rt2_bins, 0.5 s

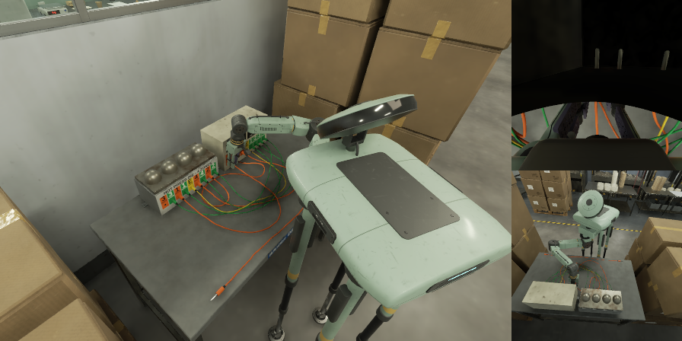R 682 204 66, 16 8 -98, 50 -86 1, 24. Base. Camera -331 499 952, 69 -28 -67, -36 -93 3

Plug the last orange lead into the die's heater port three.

0 65 140 152 126 133 179 160 128 128 128
